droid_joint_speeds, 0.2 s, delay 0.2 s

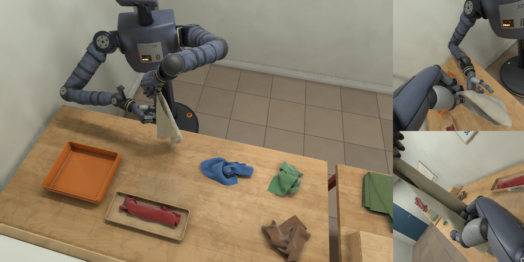R joints 43 47 -60 127 22 -22 125, 462 23 257, -4 99 -12, 100 4 0, 6, tips 15 32 125, 16 61 125, 6 44 75, -10 40 66, -22 39 59. L joints 116 18 -85 59 141 -100 -64, 503 37 453, 0 0 -100, 51 86 0, 0, tips 14 -41 125, 23 -51 126, 4 -48 126, -12 -47 122, -27 -49 109. Torso joints 680. Base. Camera 1193 130 1219, -53 5 -85, 11 99 -1

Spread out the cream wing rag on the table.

[0.26, 0.13, -0.43, -0.23, 0.24, 0.49, -0.19, 0.95, 0.000, 0.000, 0.000, 0.000, 0.000, 0.000, 0.000, 0.000, 0.000, 0.000, 0.000, 0.000, 0.000, 0.000, 0.000, 0.00, 0.00, 0.00, -0.01, 0.00, 0.00, 0.00, 1.00, 0.000, 0.000, 0.000, 0.000, 0.000, 0.000, 0.000, 0.000, 0.000, 0.000, 0.000, 0.000, 0.000, 0.000, 0.000, 0.000, 0.000, 0.000, 0.00]
